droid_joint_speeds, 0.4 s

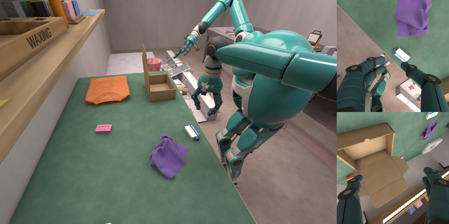R joints 23 132 -23 135 27 4 32, 442 -271 262, 68 47 -56, -21 86 47, 126, tips 0 -75 146, 12 74 147, -12 74 147. L joints 102 78 -76 111 -76 89 17, 436 248 210, 1 1 -100, 77 -63 0, 34, tips 0 26 146, 12 -25 147, -12 -25 147. Torso joints 465. Base. Camera 657 725 585, -12 -78 -62, -99 14 1

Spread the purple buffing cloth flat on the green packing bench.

[0.53, -0.52, -0.31, -0.14, -0.64, 0.59, 0.55, 0.00, 0.000, 0.000, 0.000, 0.000, 0.000, 0.000, 0.000, 0.000, 0.000, 0.00, 0.00, 0.00, 0.00, 0.00, 0.00, 0.00, 0.73, 0.000, 0.000, 0.000, 0.000, 0.000, 0.000, 0.000, 0.000, 0.000, 0.000, 0.000, 0.000, 0.000]
